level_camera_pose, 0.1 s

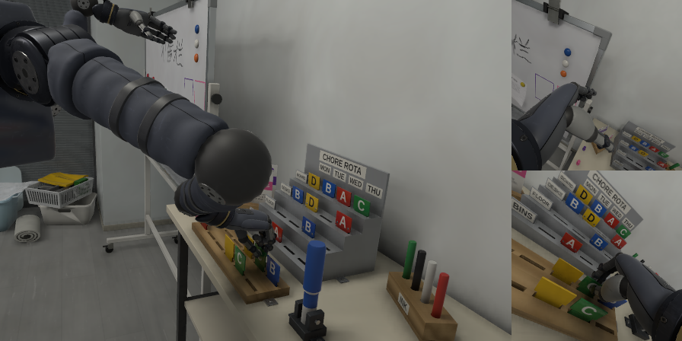R 36 407 814, 31 94 15, 85 -34 40, 0, tips 15 40 125, 23 55 125, 6 55 126, -10 41 66, -21 39 59. L -286 -71 1223, 83 49 -27, -38 15 -91, 96, tips 15 12 123, 21 -106 124, 4 -106 125, -13 -107 122, -28 -104 102. Base. Camera 468, 2 26 97, 100 -7 0
R509602453531594515585466540000t500500500i500500500m500500500r500500500l500500500 L429482556583549473462515409096t500500500i500500500m500500500r500500500l500500500 B500500500

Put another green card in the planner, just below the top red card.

Rt502514495i499496498m500495497r500500497l500500498
